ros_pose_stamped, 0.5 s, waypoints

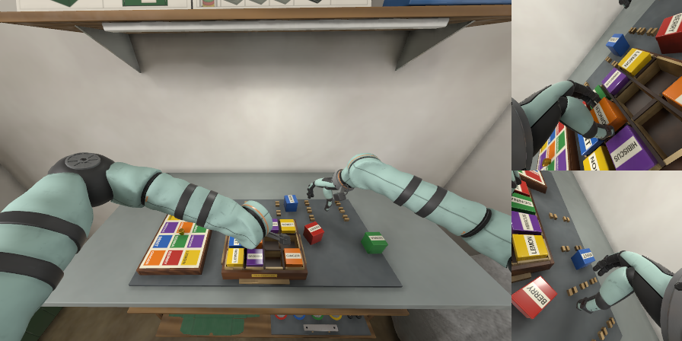R 595 -184 120, -2 0 -100, 84 54 -1, 58, tips 13 4 105, 20 74 105, 5 75 105. L 478 28 82, 0 3 -100, -100 -6 0, 42, tips 12 -10 105, 20 -64 105, 6 -64 106. Base. Camera 160 4 537, 83 5 -56, 6 -100 -1
right_pose: {position: {x: 0.5948, y: -0.1835, z: 0.1196}, orientation: {x: -0.480, y: -0.877, z: 0.004, w: 0.008}}
right_gripper: {position: 0.0580}
right_thumb: {thumb_x: 0.0129, thumb_y: 0.0038, thumb_z: 0.1046}
right_index: {index_x: 0.0200, index_y: 0.0743, index_z: 0.1053}
right_middle: {middle_x: 0.0053, middle_y: 0.0745, middle_z: 0.1053}
left_pose: {position: {x: 0.4777, y: 0.0284, z: 0.0823}, orientation: {x: -0.727, y: 0.686, z: 0.008, w: 0.011}}
left_gripper: {position: 0.0417}
left_thumb: {thumb_x: 0.0124, thumb_y: -0.0096, thumb_z: 0.1046}
left_index: {index_x: 0.0204, index_y: -0.0638, index_z: 0.1052}
left_middle: {middle_x: 0.0057, middle_y: -0.0640, middle_z: 0.1055}
base: {forward: 0.0000, left: 0.0000, turn_left: 0.000}

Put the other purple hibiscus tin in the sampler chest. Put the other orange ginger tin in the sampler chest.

right_pose: {position: {x: 0.6606, y: -0.1077, z: 0.0816}, orientation: {x: -0.652, y: -0.758, z: 0.004, w: 0.003}}
right_gripper: {position: 0.0584}
right_thumb: {thumb_x: 0.0130, thumb_y: 0.0039, thumb_z: 0.1047}
right_index: {index_x: 0.0200, index_y: 0.0745, index_z: 0.1053}
right_middle: {middle_x: 0.0053, middle_y: 0.0747, middle_z: 0.1054}
left_pose: {position: {x: 0.4776, y: 0.0304, z: 0.0943}, orientation: {x: -0.727, y: 0.687, z: 0.004, w: 0.008}}
left_gripper: {position: 0.0494}
left_thumb: {thumb_x: 0.0124, thumb_y: -0.0057, thumb_z: 0.1047}
left_index: {index_x: 0.0203, index_y: -0.0675, index_z: 0.1053}
left_middle: {middle_x: 0.0056, middle_y: -0.0675, middle_z: 0.1054}
base: {forward: -0.0004, left: -0.0001, turn_left: 0.000}
